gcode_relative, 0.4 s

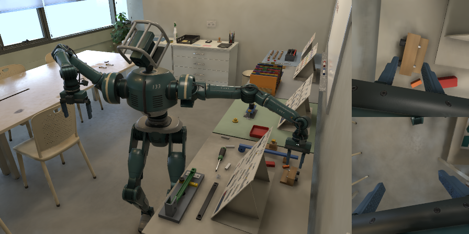R 389 -253 345, 0 0 -100, 0 100 0, 110. L 272 763 84, 24 -8 -97, -32 -95 0, 48. Base. Camera 1439 435 925, -87 -18 -46, -19 98 -3

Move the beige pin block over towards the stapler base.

T2 G91 G1 X13.0 Y-1.3 Z-31.9 A-0.3 B0.4 C-0.4 S47.6
